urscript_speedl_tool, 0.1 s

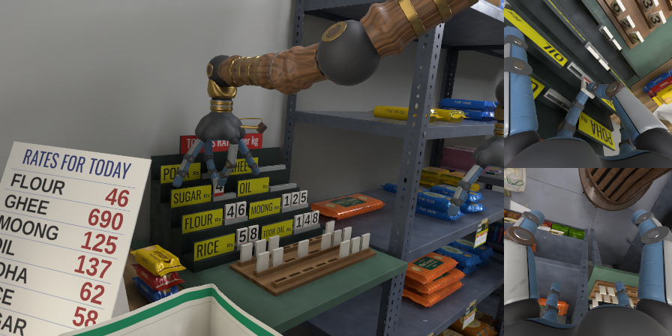R 604 256 928, 0 100 0, -98 0 -19, 195, tips 0 -110 179, 109 0 179, 0 109 179, -109 0 179. L -74 251 1050, 1 100 -2, 66 -2 -75, 3, tips 0 11 179, 135 0 167, 0 -11 180, -127 0 172. Base. Camera 436, 1 20 98, 100 -7 0

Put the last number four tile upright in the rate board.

speedl(in_tool([0.000, 0.000, 0.000, 0.00, 0.00, 0.00]), a=5) # right
rq_move(0) # right
set_thumb([0.000, 0.000, 0.000]) # right
set_index([0.000, 0.000, 0.000]) # right
set_middle([0.000, 0.000, 0.000]) # right
set_ring([0.000, 0.000, 0.000]) # right
speedl(in_tool([0.002, 0.001, 0.008, 0.00, 0.00, 0.00]), a=5) # left
rq_move(255) # left
set_thumb([0.000, 0.000, 0.000]) # left
set_index([0.000, 0.000, 0.000]) # left
set_middle([0.000, 0.000, 0.000]) # left
set_ring([0.000, 0.000, 0.000]) # left
set_base([0.000, 0.000, 0.00])
